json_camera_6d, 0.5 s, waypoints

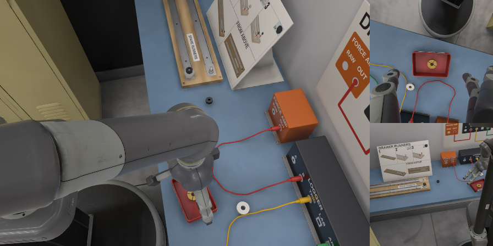R 20 158 739, 5 52 86, -38 -78 49, 152, tips 0 -91 177, 30 125 157, 0 89 178, -30 125 156. Camera 820, -5 -51 -86
{"arm": {"position": [0.020, 0.158, 0.739], "rotation": [-0.925, 0.347, -0.158, -0.378, -0.784, 0.493], "gripper": 0.152, "thumb": [0.000, -0.091, 0.177], "index": [0.030, 0.125, 0.157], "middle": [0.000, 0.089, 0.178], "ring": [-0.030, 0.125, 0.156]}}

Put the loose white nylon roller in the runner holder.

{"arm": {"position": [0.092, 0.177, 0.735], "rotation": [-0.933, -0.284, 0.222, 0.356, -0.821, 0.447], "gripper": 0.123, "thumb": [0.000, -0.075, 0.175], "index": [0.030, 0.125, 0.156], "middle": [0.000, 0.068, 0.178], "ring": [-0.030, 0.125, 0.157]}}
